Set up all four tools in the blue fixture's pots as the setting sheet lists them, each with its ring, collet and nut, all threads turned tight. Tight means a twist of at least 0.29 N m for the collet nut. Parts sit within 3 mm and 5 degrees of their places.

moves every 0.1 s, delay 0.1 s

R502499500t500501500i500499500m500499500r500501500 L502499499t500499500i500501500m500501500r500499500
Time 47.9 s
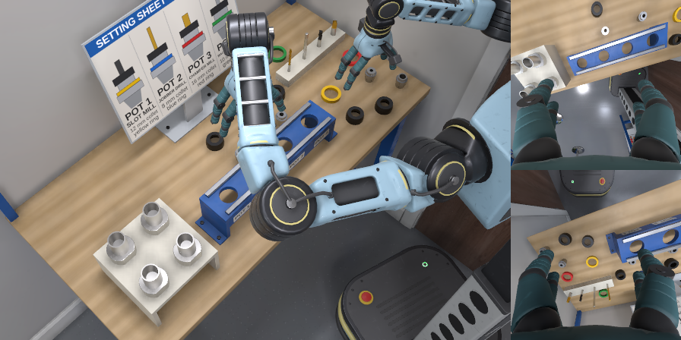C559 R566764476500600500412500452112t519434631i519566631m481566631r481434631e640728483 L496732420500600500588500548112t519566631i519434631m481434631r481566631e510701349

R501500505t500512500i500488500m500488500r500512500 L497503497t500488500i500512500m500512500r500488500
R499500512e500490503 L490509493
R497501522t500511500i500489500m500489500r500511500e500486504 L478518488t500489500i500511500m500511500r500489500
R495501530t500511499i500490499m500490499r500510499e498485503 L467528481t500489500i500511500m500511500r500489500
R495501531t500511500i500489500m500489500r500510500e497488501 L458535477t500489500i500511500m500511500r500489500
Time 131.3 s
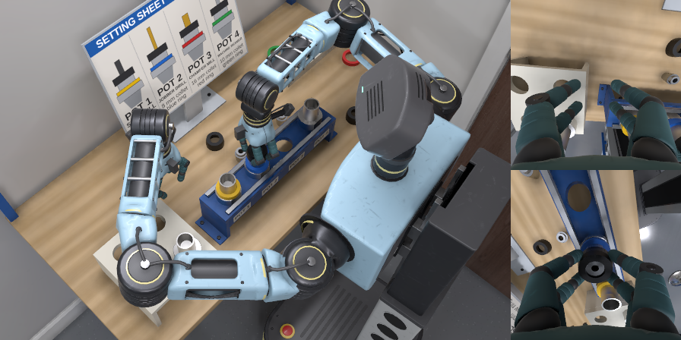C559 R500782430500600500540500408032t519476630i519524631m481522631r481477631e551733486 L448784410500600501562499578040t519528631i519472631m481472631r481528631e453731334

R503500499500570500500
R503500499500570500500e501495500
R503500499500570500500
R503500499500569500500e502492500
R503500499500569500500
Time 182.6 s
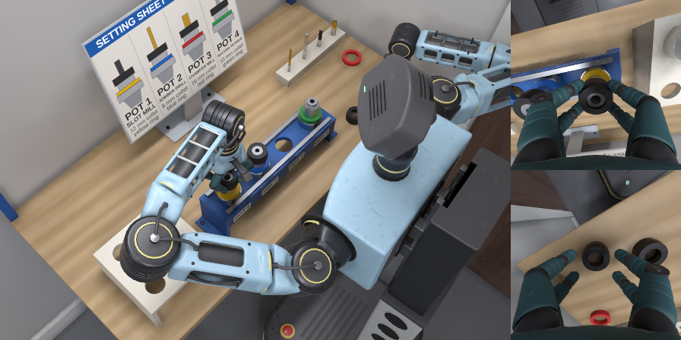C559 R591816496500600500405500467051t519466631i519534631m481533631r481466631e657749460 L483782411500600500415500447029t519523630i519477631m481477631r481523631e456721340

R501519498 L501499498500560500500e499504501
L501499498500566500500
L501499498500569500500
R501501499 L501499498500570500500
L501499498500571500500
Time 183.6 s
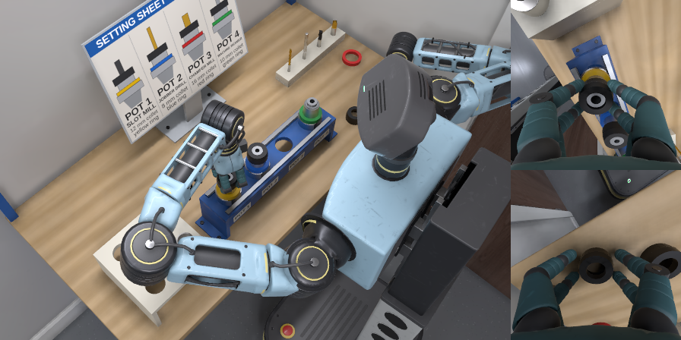C559 R591823496500600500405500467051t519466631i519534631m481533631r481466631e657749461 L483782411500600500469500595029t519523631i519477631m481477631r481524631e454726341

L501499498500571500500e499505501
L501499498500571500500
L501499498500570500500
L501499498500570500500
L501499498500570500500
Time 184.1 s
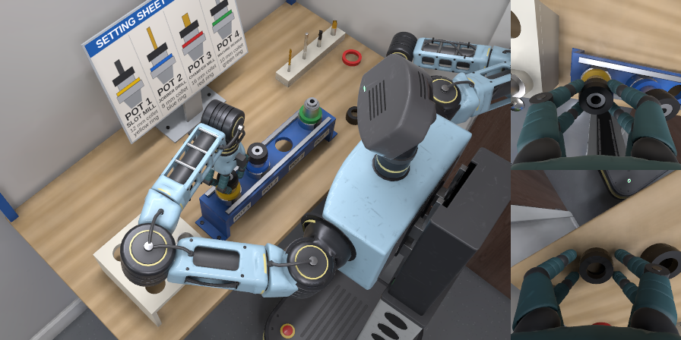C559 R591823496500600500405500467051t519466631i519534631m481533631r481466631e657749461 L483782412500600499562500579029t519523631i519477631m481477631r481524631e454729341

L501499498500571500500e499504500
L501499498500571500500
L501499498500571500500
L501499498500571500500
L501499498500570500500
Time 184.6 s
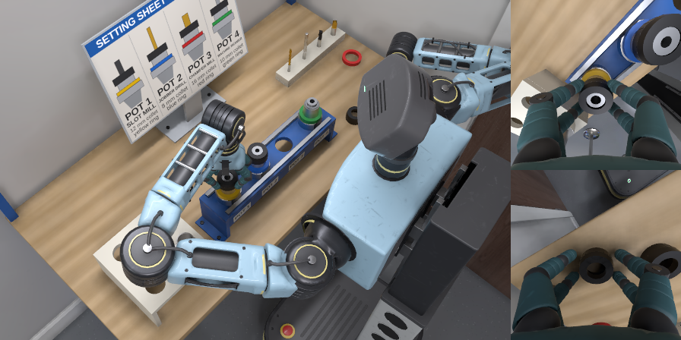C559 R591823496500600500405500467051t519466631i519534631m481533631r481466631e657749461 L483782412500600500600500492029t519523631i519477631m481477631r481523631e453731341

L501499498500570500500e499505500
L501499498500570500500
L500499498500571500500
L500499498500571500500e500502500
L500499498500570500500
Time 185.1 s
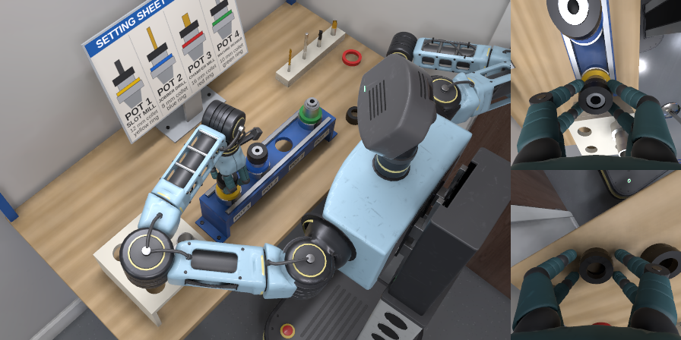C559 R591823496500600500405500467051t519466631i519534631m481533631r481466631e657749461 L483783412500600500549500413029t519522631i519477631m481477631r481523631e453734342

L500499498500564500500
L500499498500555500500
L501499498500537500500
L501499498500520500500
hold
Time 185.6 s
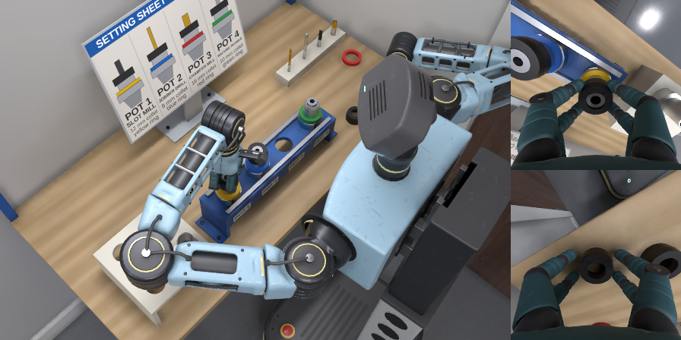C559 R591823496500600500405500467051t519466631i519534631m481533631r481466631e657749461 L483783411500600500475500403029t519522631i519477631m481477631r481523631e453735341

hold
hold
hold
Rt500505500i500495500m500495500r500505500 Lt500496499i500507498m500508498r500492498
L501499498500497500500t500501500i500501500m500501500r500501500
R500499499500499500500t500505500i500495500m500495500r500505500 L501499498500484500500t500502500i500498500m500498500r500502500
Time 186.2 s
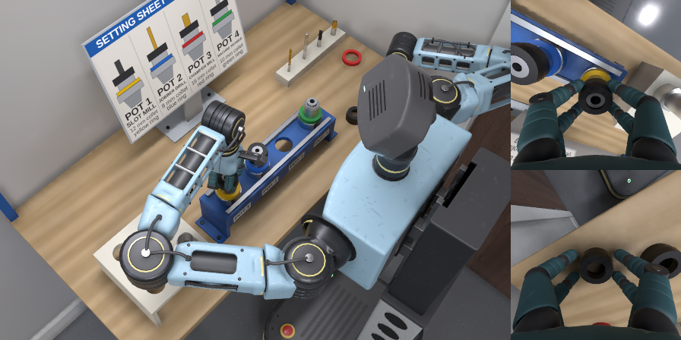C559 R591823496500600500405500467047t519468631i519532631m481531631r481468631e657749461 L483783411500600500472500404030t519523631i519476631m481476631r481524631e453735342

Rt500506500i500495500m500494500r500506500 L501500499500468500500t500504500i500496500m500496500r500504500
Rt500506500i500494500m500494500r500506500 L500500499500450500500t500508500i500492500m500493500r500507500
R500500499500499500500t500506500i500494500m500494500r500506500 L500500499500438500500i500492500m500493500r500508500e501494501
Rt500503500i500494500m500499500r500506500 L499500499500431500500i500495500m500496500r500505500
R500499499500499500500t500502499i500498499m500497499r500502499 L500499499500428500500i500498500r500502500
